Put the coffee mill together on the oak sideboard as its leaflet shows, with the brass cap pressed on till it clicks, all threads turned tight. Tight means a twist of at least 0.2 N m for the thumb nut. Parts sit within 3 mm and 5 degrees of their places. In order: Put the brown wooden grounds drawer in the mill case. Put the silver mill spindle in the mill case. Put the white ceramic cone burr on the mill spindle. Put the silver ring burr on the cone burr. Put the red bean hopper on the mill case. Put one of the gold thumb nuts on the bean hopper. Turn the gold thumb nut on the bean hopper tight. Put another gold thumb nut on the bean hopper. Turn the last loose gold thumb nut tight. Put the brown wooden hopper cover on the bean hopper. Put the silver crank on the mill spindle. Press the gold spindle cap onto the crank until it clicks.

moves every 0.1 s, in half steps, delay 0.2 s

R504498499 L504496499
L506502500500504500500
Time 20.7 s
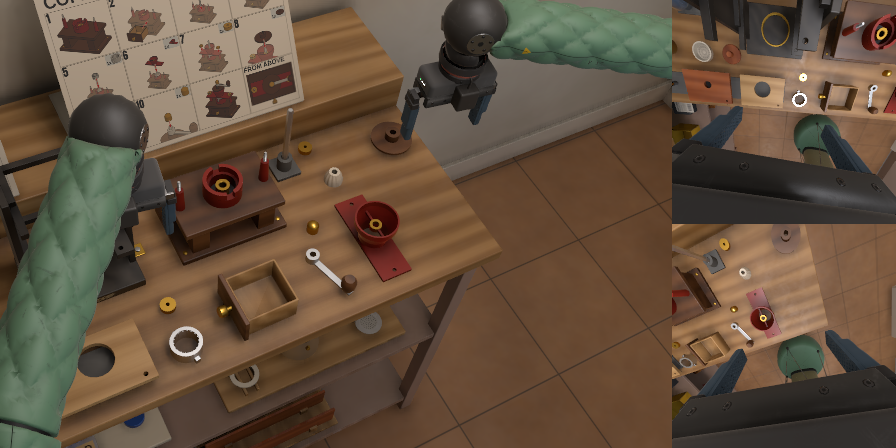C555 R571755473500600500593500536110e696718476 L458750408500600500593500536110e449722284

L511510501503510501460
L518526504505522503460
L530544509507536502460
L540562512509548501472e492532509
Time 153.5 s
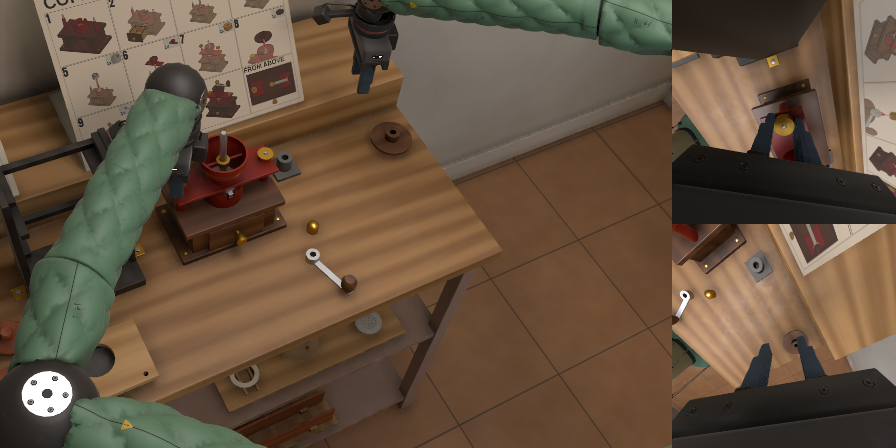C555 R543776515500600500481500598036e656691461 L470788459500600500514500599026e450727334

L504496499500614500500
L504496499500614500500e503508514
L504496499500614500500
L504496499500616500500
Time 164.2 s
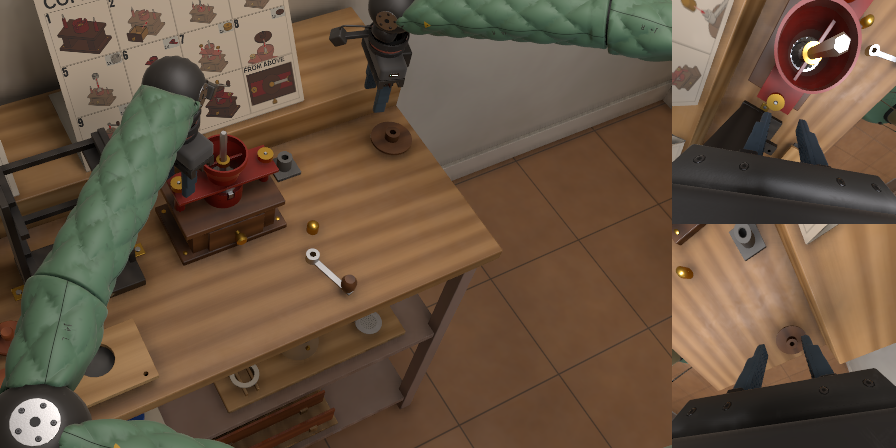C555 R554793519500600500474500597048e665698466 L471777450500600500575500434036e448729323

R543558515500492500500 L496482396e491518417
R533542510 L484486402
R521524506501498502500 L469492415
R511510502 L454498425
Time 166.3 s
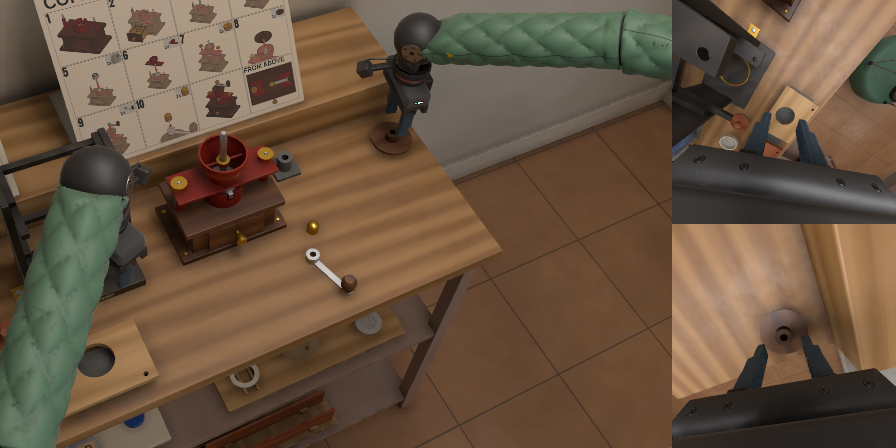C555 R566810523500600500468500595048e674708472 L452776410500600500575500434036e446741284

R501534497
R501534497499500498500
R501526497
R502516499
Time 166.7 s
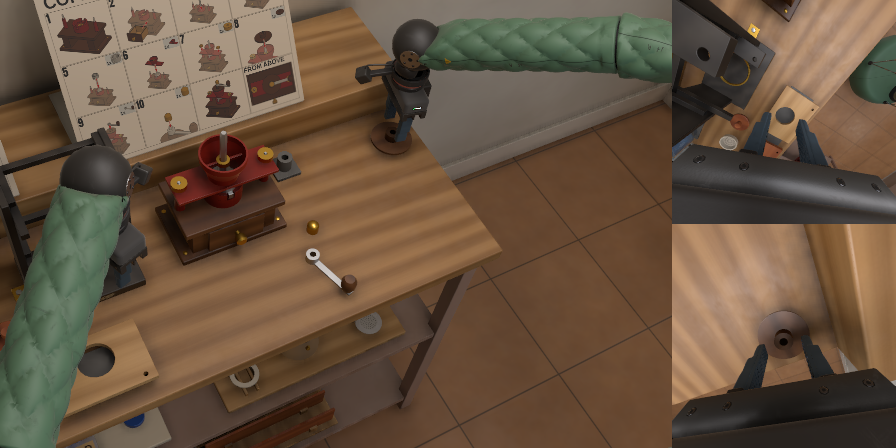C555 R566816523500600500469500595048e672712473 L452776410500600500575500434036e446741284

R504508499 L504496499
R501502497
R501498497
R502498499501500502470
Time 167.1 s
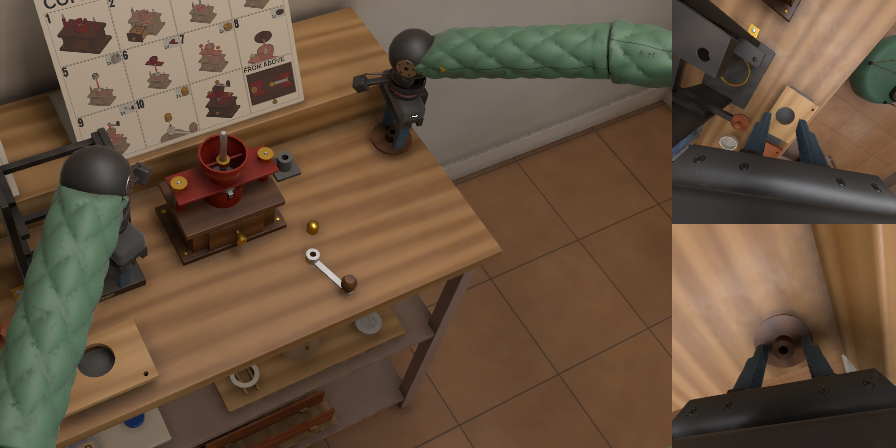C555 R566820523501600500469501595048e671713473 L452776410500600500575500434036e446741284

hold
hold
hold
hold
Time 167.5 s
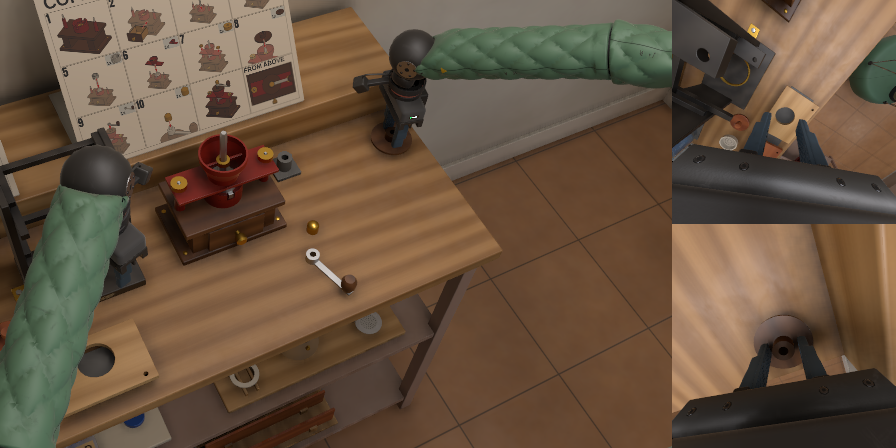C555 R566820523500600500469500595027e672713473 L452776410500600500575500434036e446741284

hold
R501486497
R501474496
R493458492
R485446486
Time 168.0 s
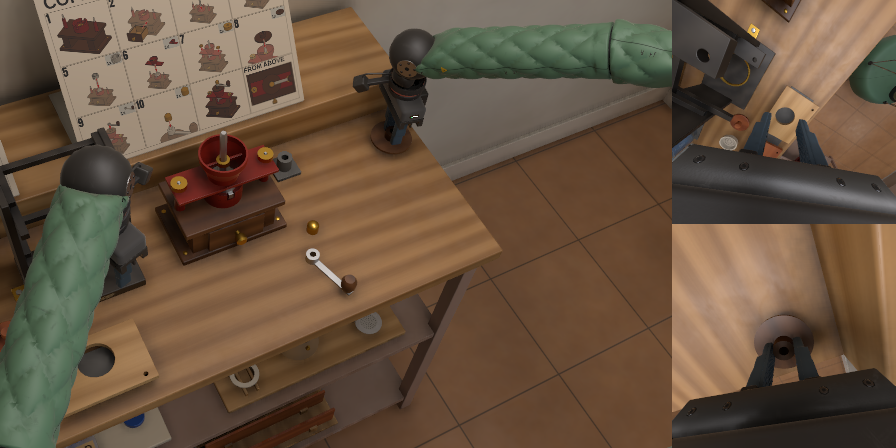C555 R565818523500600500469500595026e672712473 L452776410500600500575500434036e446741284

R466436474
R449430462
R438434453499498498500
R433434451
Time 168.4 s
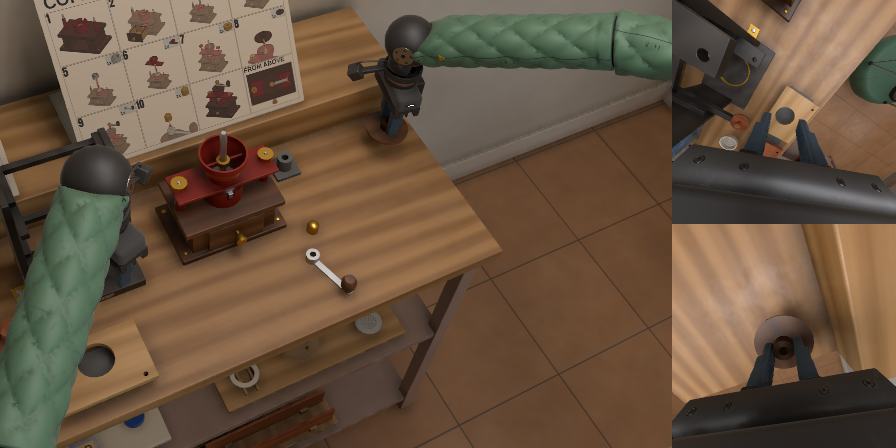C555 R558807518500600500469500595026e668706470 L452776410500600500575500434036e446741284

R429438446500500500500
R425434445
R430436448
R430438448
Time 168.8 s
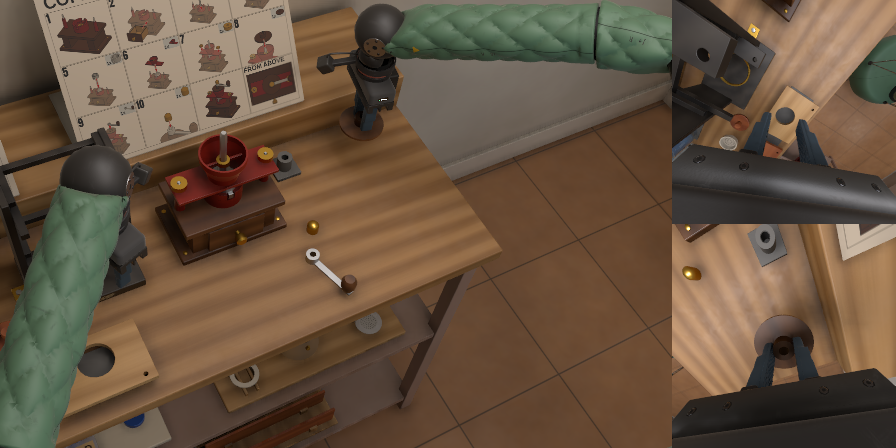C555 R545795509501600500468500595026e661702467 L452776410500600500575500434036e446741284

R429438446
R427436447
R430436448e420496464
R428438450e417498461 Le499492511
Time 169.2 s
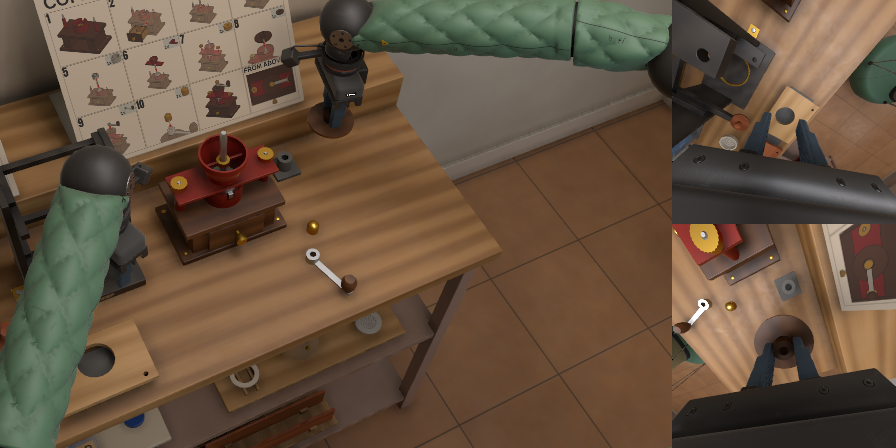C555 R528781497501600500468500595026e646696460 L452776410500600500575500434036e446741285

R430440454
R425436454
R423436454
R426442455
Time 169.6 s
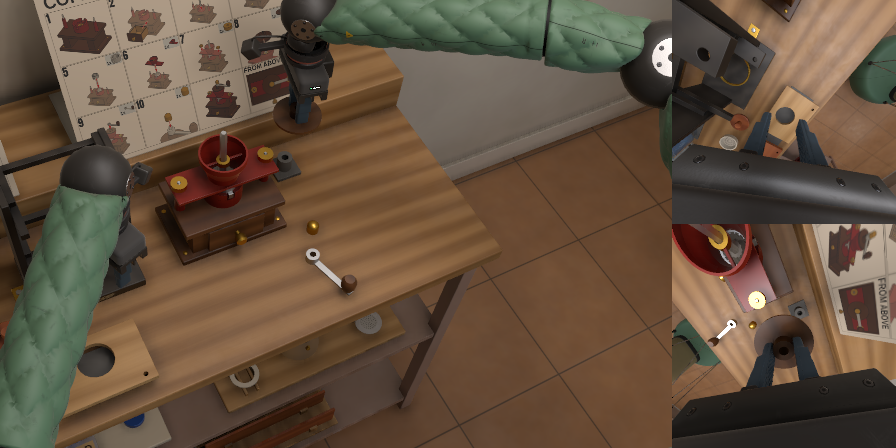C555 R514771489501600500468501595026e636693454 L452776410500600500575500434036e446740284

R428450448
R430458441
R440474442
R452486446500498500500
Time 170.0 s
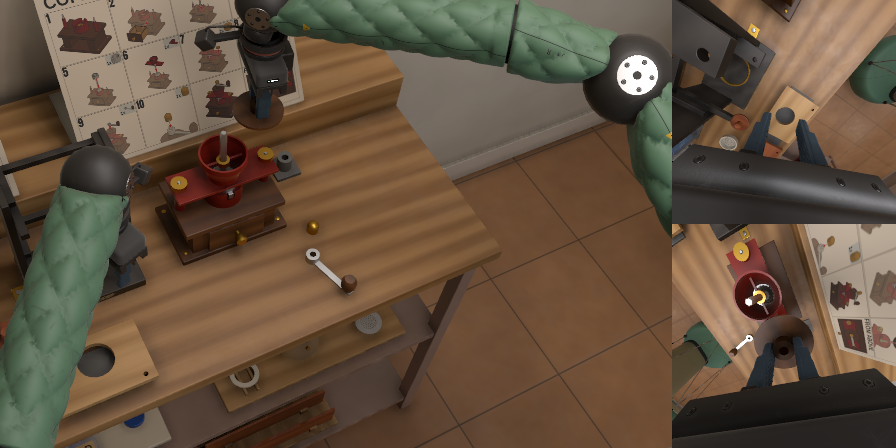C555 R497760479501600500468501595026e622693445 L452776410500600500575500434036e446740285

R467496458
R480498471
R493498485
hold
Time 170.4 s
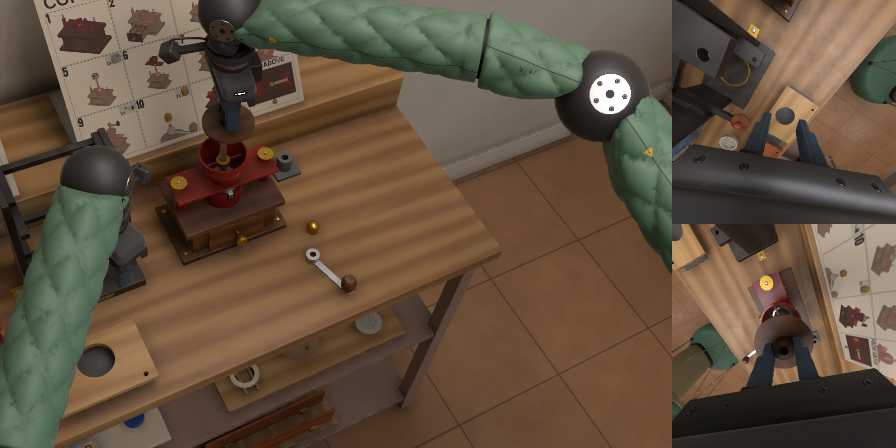C555 R488758469501600500467501595026e612694437 L452776410500600500575500434036e446740285

R504496499
hold
hold
hold
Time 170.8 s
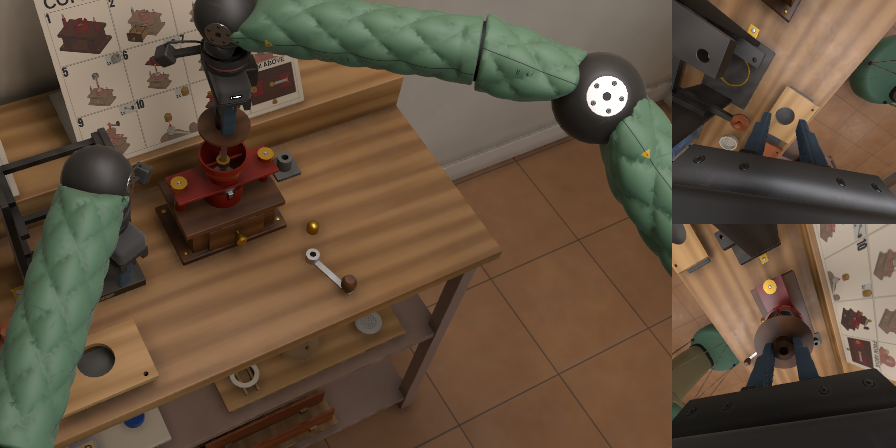C555 R487758468501600500467501594026e611695436 L452776410500600500575500434036e446740285

hold
R504502501
R504508501501500502500
R504514501
R504514501
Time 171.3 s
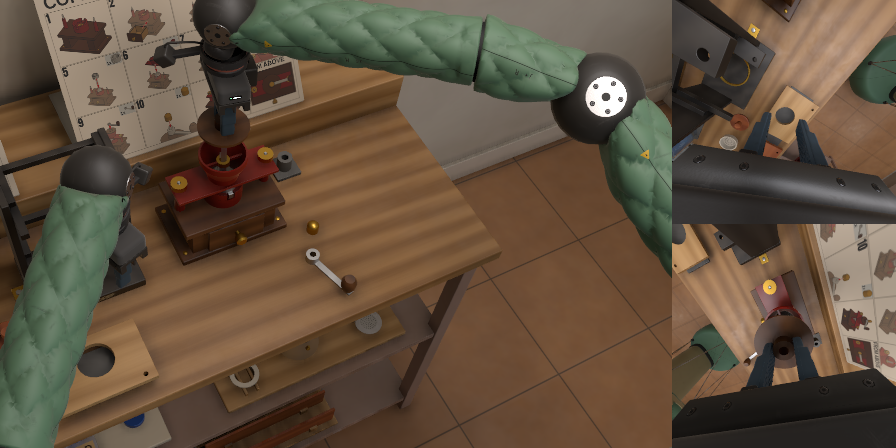C555 R487758468501600500467501594026e610695436 L452776410500600500575500434036e446740285

R504512499
R503508497
R503504497
hold
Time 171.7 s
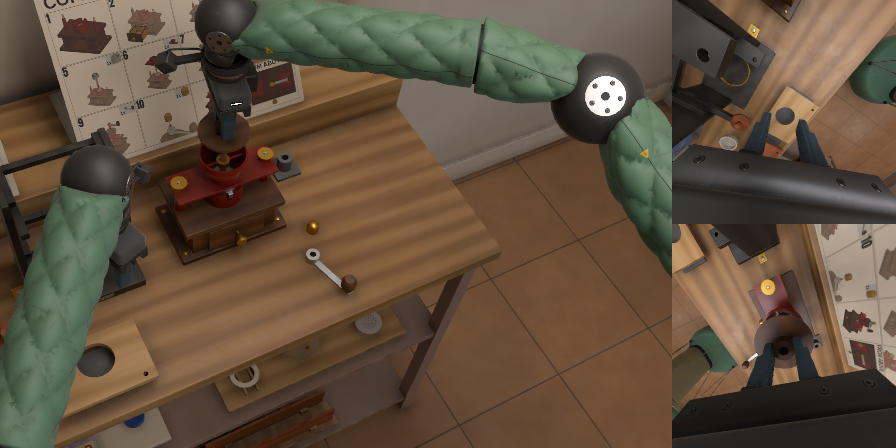C555 R487762469500600500467500594026e611696438 L452776410500600500575500434036e446740285

hold
R504496499
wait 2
R504506499
R504518499
R504534499
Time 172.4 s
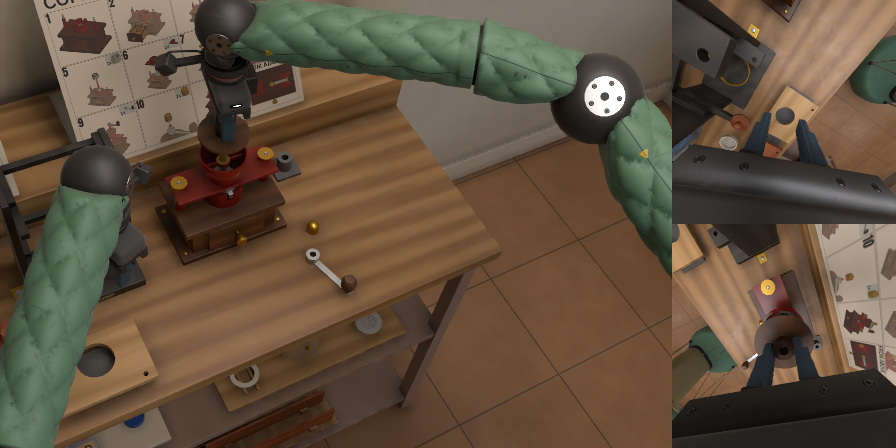C555 R487762469500600500467500594026e611696438 L452776410500600500575500434036e446740285

R504542499
R504538499
R504528499
R504516499
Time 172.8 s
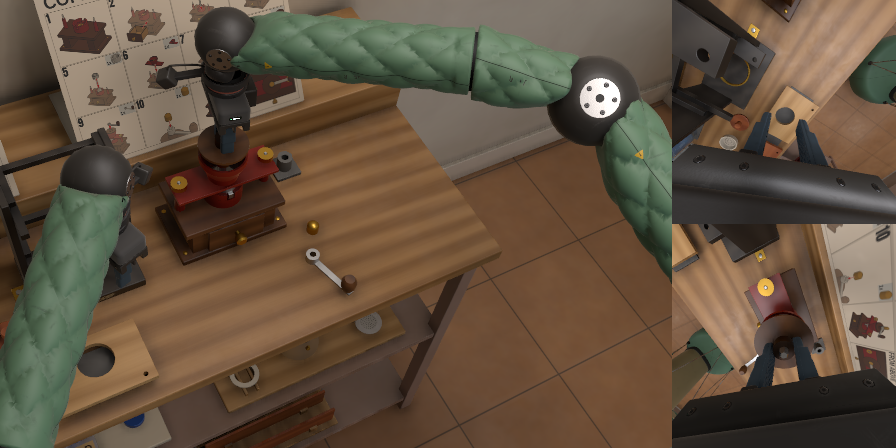C555 R487771469500600500467500595026e611699440 L452776410500600500575500434036e446740285

R504508499
hold
hold
R502498499502500499514
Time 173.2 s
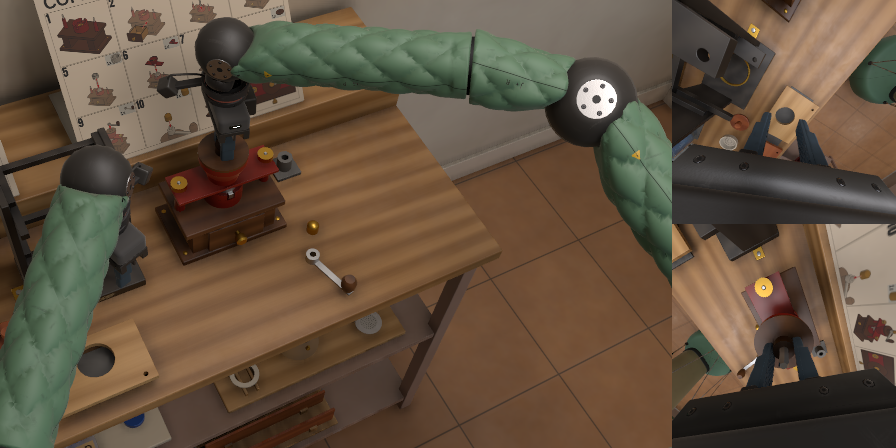C555 R487774469500600500467500595026e611700440 L452776410500600500575500434036e446740285

hold
hold
R504498499
hold
hold
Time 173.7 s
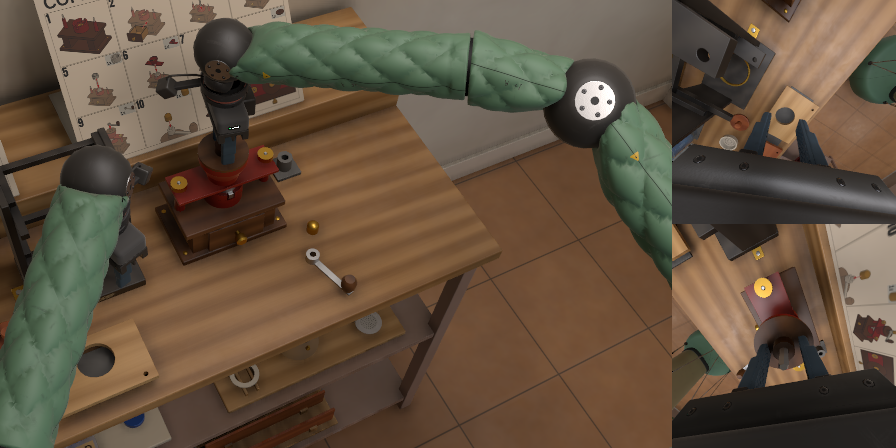C555 R487774469501600500467500594040e610701440 L452776410500600500575500434036e446740285

hold
R504484499 L511498501500494500500
R506472498 L524502502500486500508
R511454501 L547506507500472500500
R518444504498500501500 L567512511500460500500
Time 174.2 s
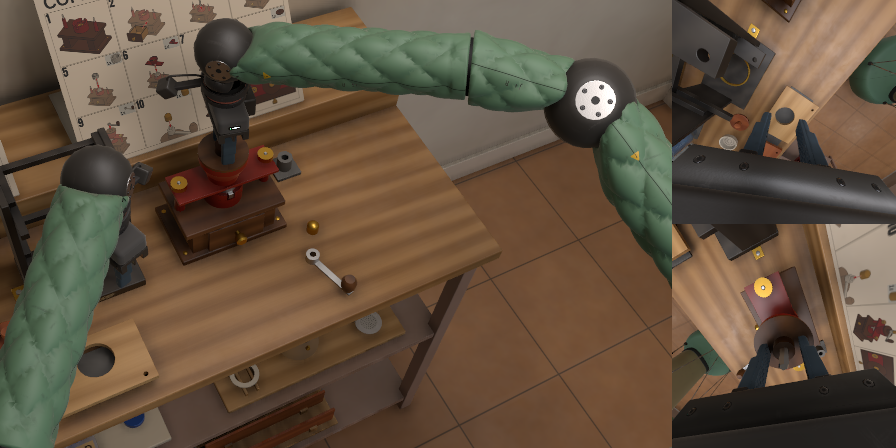C555 R487773469501600500467500595040e611699440 L453776410500600500577500436036e446740285

R538450512 L581520521500450500500
R560470520 L586526528500444500500
R582492531 L585532539500444500500e497488560
R597510537e567486541 L582534542500446500500e500482563
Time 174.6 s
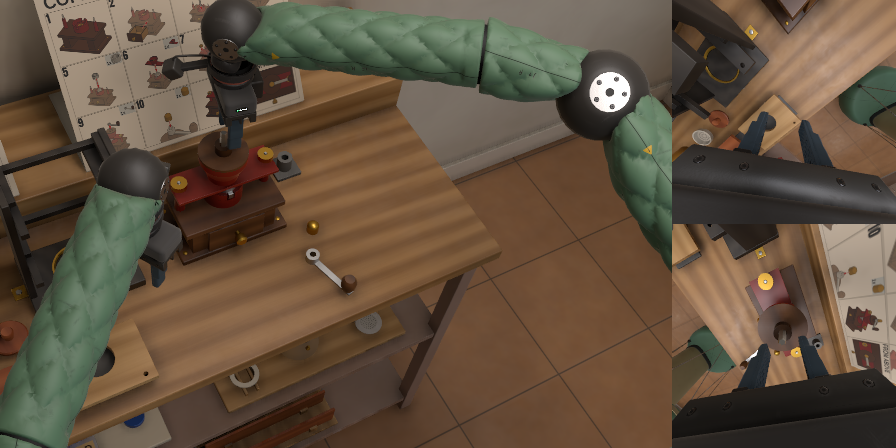C555 R490764470500600500467500594040e615695440 L464779412500600500591500458044e445739289

R606522540 L581538546500446500500e499484572
R608522539 L583538546502444499500e501492578
R604524539500500500500 L584540548502446499500e504490579
R604522539 L582540550502448499500
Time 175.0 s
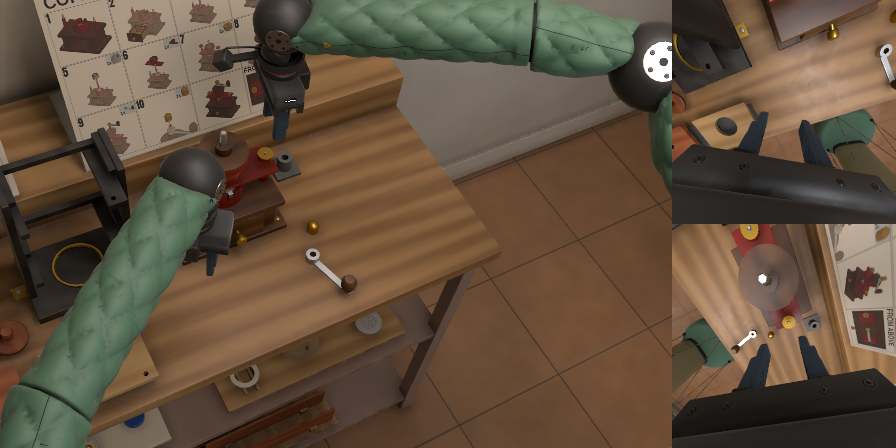C555 R509766477500600500467500595040e632688449 L481787421499600500600501497044e445736301

R608524539 L584540554500458500500
R606522540 L578536556501470497500
R599520536 L575536555501478497500
R584516531500500500500 L570534552502482499500e516500592
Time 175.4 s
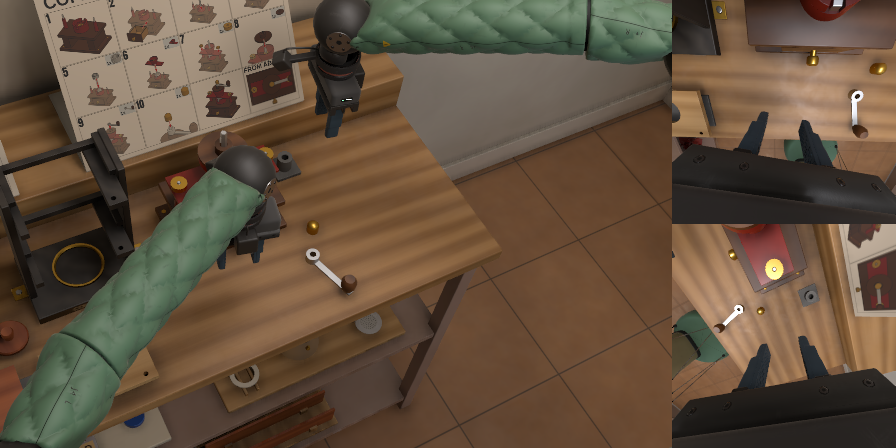C555 R533772486500600500467500595040e657686457 L500797433499600499594501534044e447734322

R560510520 L572536550500478500500e522496596
R537506511 L573534547500470500500
R519504506 L574534543502460499500
R507498502 L567526535502458499500
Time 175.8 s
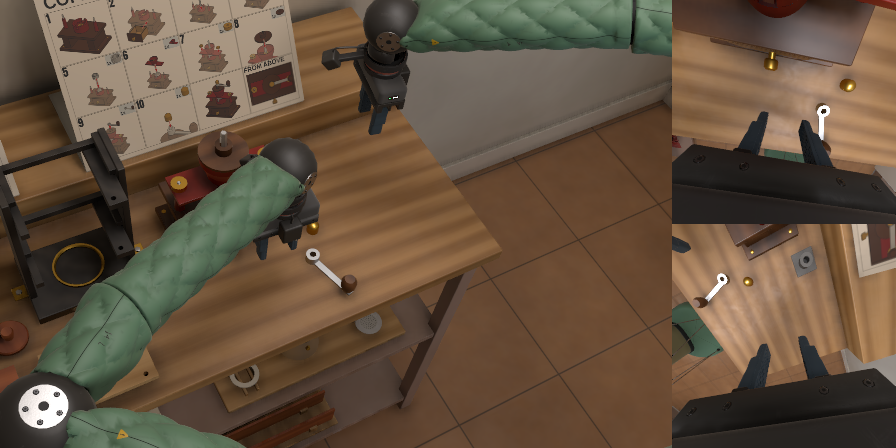C555 R548776492500600500467500594040e668686460 L515806444500600499587500549044e451733340

L549518521502466499500
L531510511500480500500
L514502504500490500500
R504496499 L507498502
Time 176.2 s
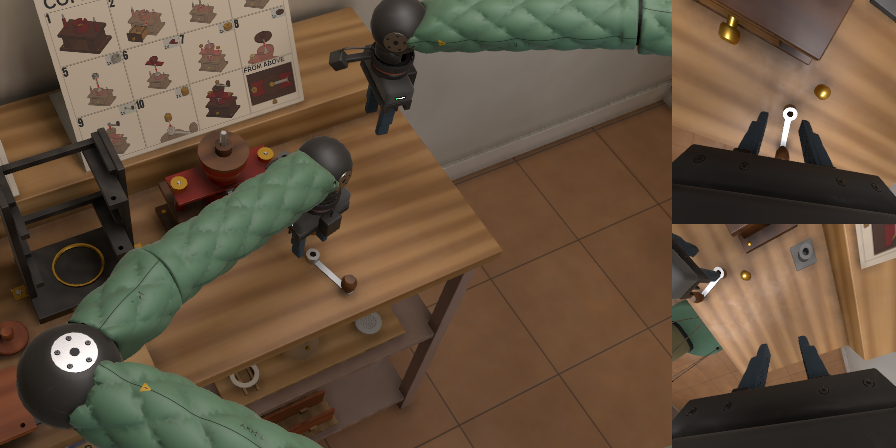C555 R550777493500600500467500595040e668685460 L527811450500600500571500570044e454734350

hold
hold
L502496499
hold
hold
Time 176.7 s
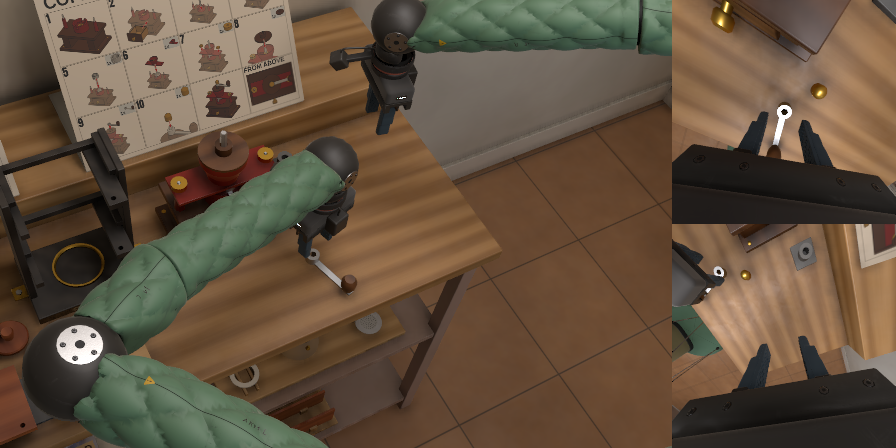C555 R550776493500600500467500595040e669686461 L528812451500600500570500572044e455734351

hold
hold
hold
L501498497
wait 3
L502502499e504500511
L502510499
L502524499501500502500
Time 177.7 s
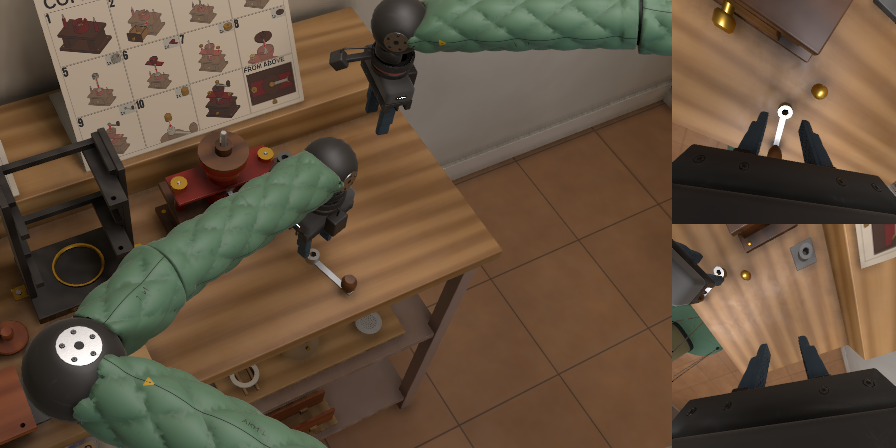C555 R550776493500600500467500595040e669685461 L528812451500600500570500572044e455733350

L502538499
L503540501
L503536501
L504522499
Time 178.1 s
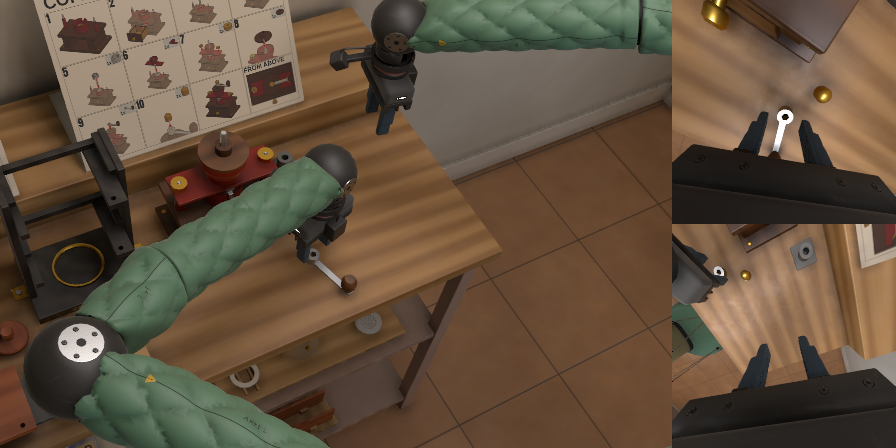C555 R550776493500600500467500595040e669685461 L528818451500600500570500572044e455736352

L503512497
hold
L502498499
L502496499502500499470
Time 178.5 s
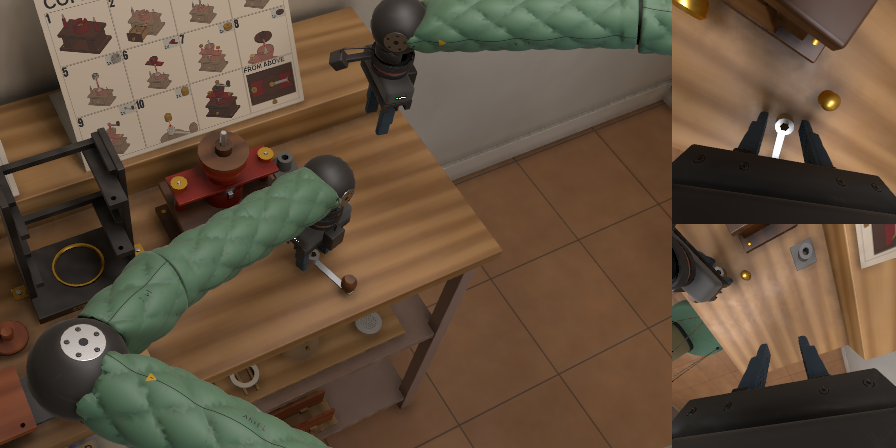C555 R550776493500600500467500595040e669685461 L528823451500600500570500572044e455738352

hold
hold
hold
hold
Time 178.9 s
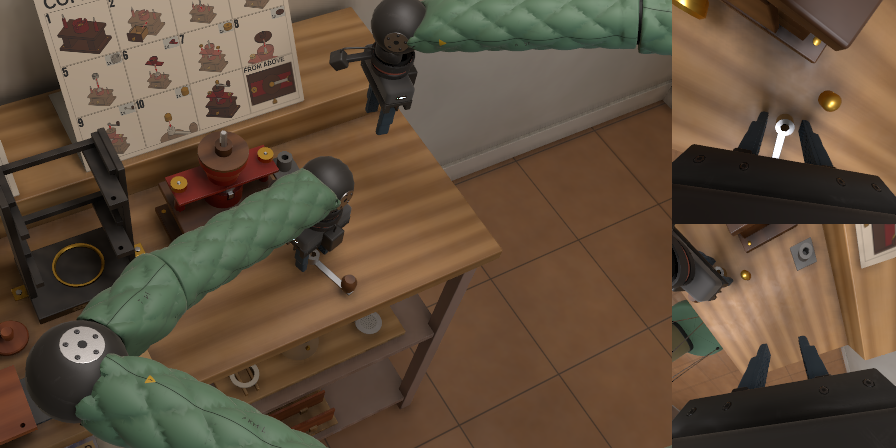C555 R550776493500600500467500595040e669685461 L528823451500600501570499572044e454738352

hold
hold
hold
hold
hold
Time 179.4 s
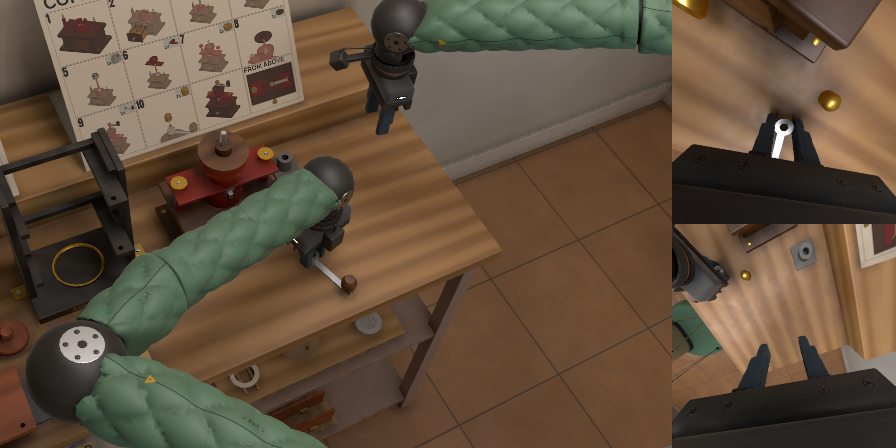C555 R550776493500600500467500595040e669685461 L528823451500600501570500572023e454738352

L502486499
L500474500500498500500
L497454503500492500500e503484503
L491438505498486501500e506474504
L479418511498474501500e504470499
L467406515500462500500e501472491
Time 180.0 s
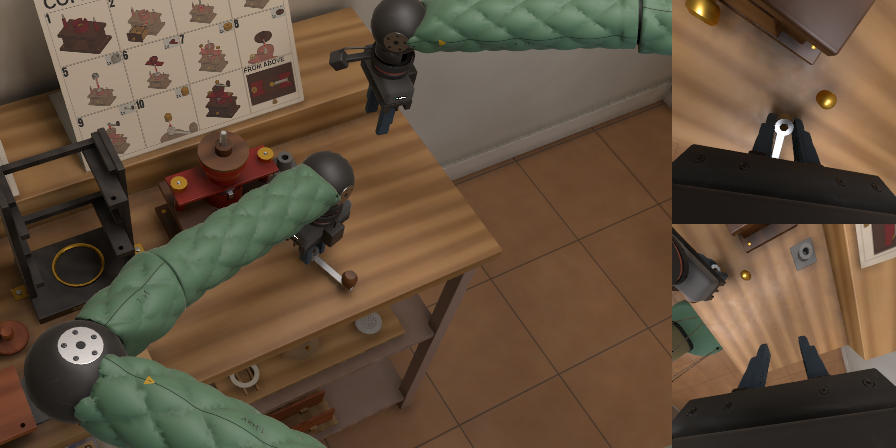C555 R550776493500600500467500595040e669685461 L527817452500600501567500574023e455734351

L460402520500452500500e504466494
L455404522500448500500
L453402524501444502500
L451402525501442502500
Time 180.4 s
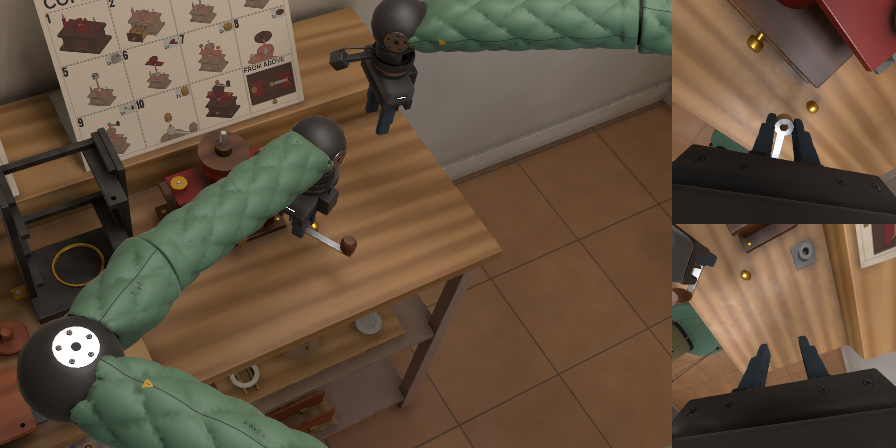C555 R550776493500600500467500595040e669685461 L520799455500600500543500590023e455727347

L451400525500442500500e511464507
L450398526500442500500
L451402523500446500500
L453410522500450500500
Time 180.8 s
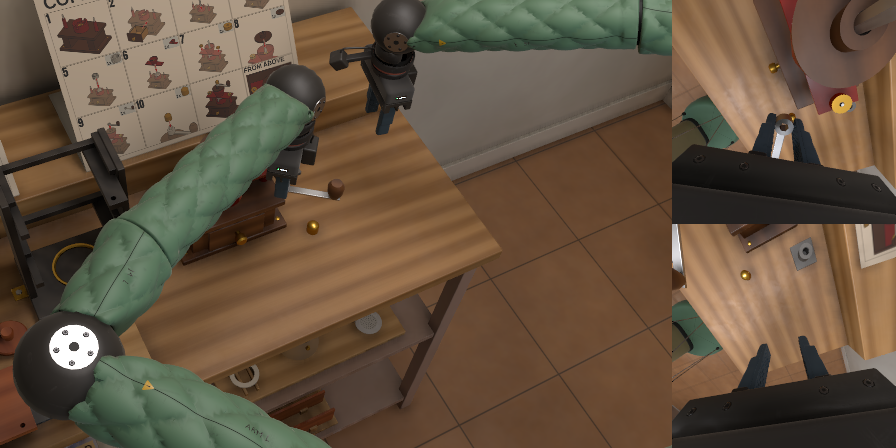C555 R550776493500600500467500595040e669685461 L509779461500600500503500600023e456719346

L448420522500454500500e514472516
L444434523501458502500
L445458519501466502500
L451484512501476502500
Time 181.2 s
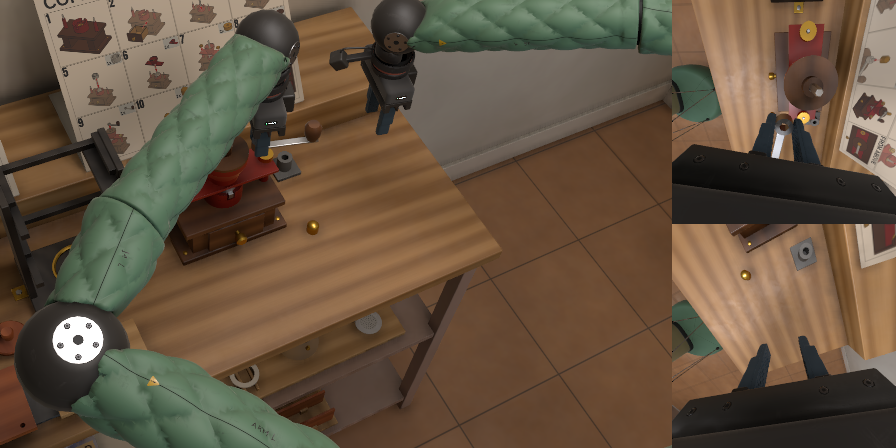C555 R550776493500600500467500595040e669685461 L499763465500600500471500596023e457714346

L463500508500486500500
L476508504500490500500
L492504501
hold
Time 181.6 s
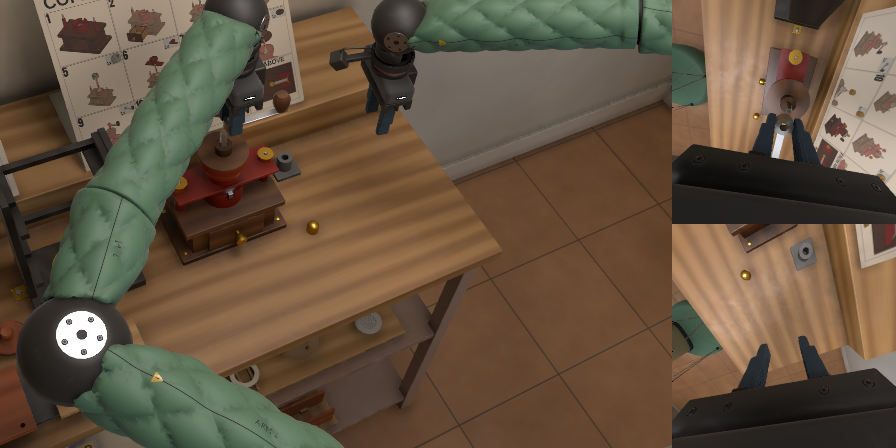C555 R550776493500600500467500595040e669685461 L488759469500600499453500588023e458713346

L504494499
hold
hold
L501500497502504499500
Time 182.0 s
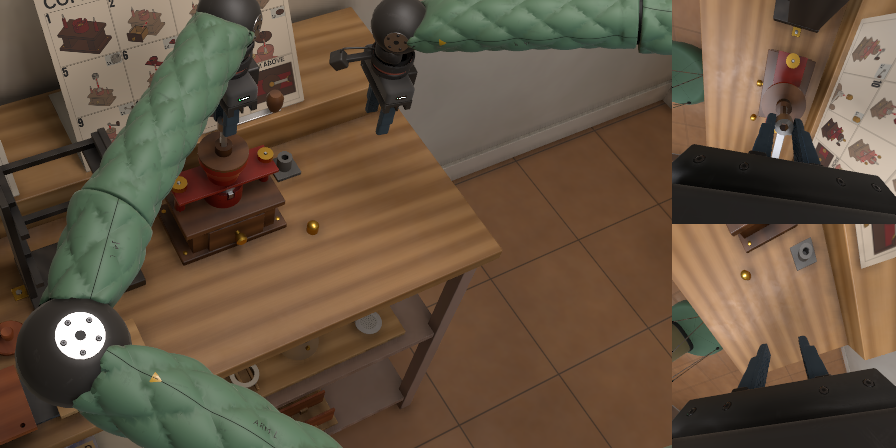C555 R550776493500600500467500595040e669685461 L487760469499600500452500588023e458713346

L501504497502506499500
L501508497502508499500
L503512497503508501500
L503516497
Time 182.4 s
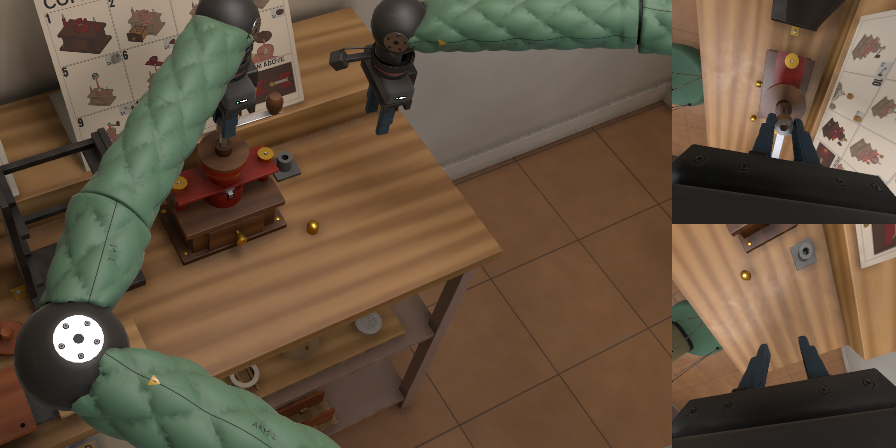C555 R550776493500600500467500595040e669685461 L487761469500600500455499589023e457714345

L504518499
L502524499e504510518
L502528499
L504522499
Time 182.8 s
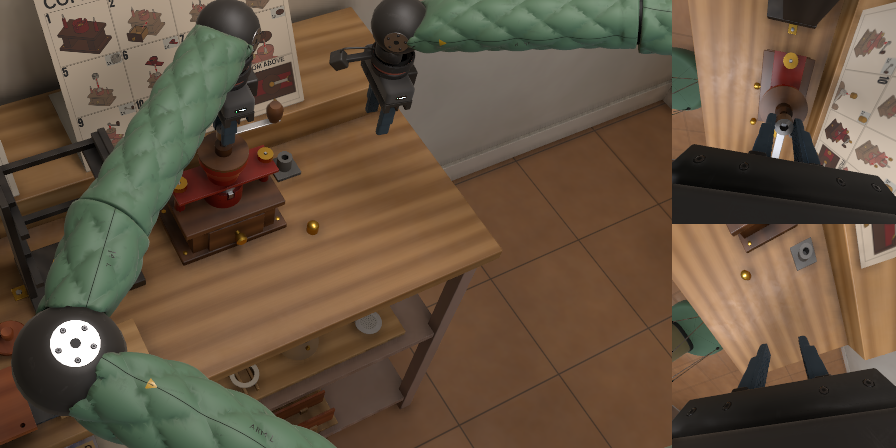C555 R550776493500600500467500595040e669685461 L487766469499600501457499590023e456716345

L504510499
L504502499
hold
hold
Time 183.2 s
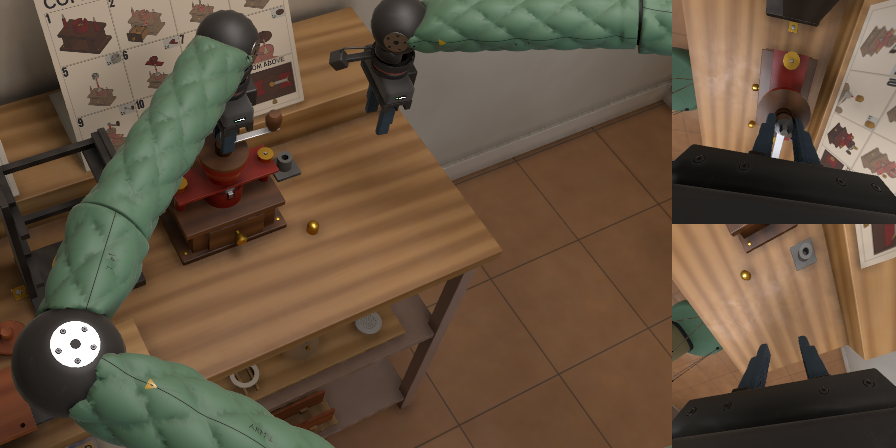C555 R550776493500600500467500595040e669685461 L487770469499600501457499590023e456717345

L504496499500500500515
hold
hold
hold
hold
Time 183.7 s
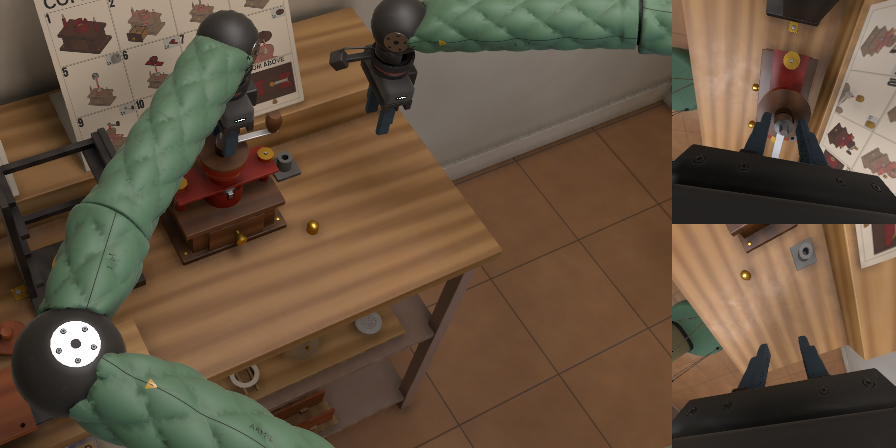C555 R550776493500600500467500595040e669685461 L487770469499600501457499590038e456717345

hold
R513496502 L502486499
R525496506 L504474499
R543496515 L513458500
R558496523 L523448499
R568496526 L539454495497508499500
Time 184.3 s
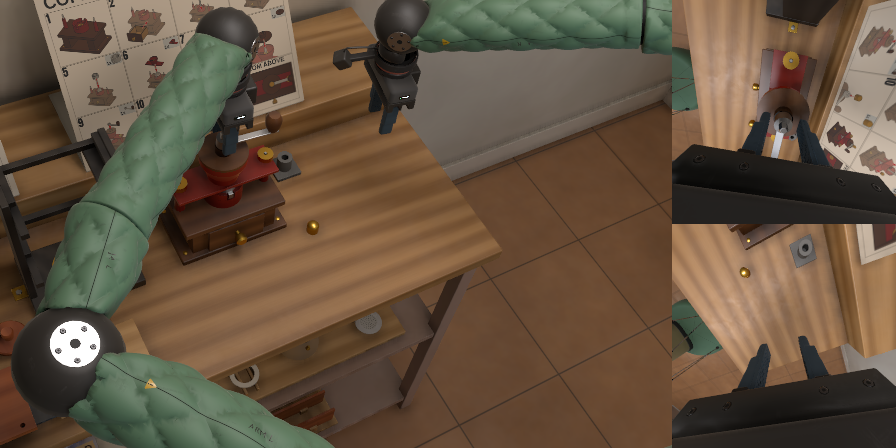C555 R553776494500600500467500595040e673685461 L487767469499600501457499590038e457715345

R567498524 L554470490497518499500e511488521
R553496518 L561500480500530500500
R533496510 L563528468500540500500
R514496504 L560556459500552500500
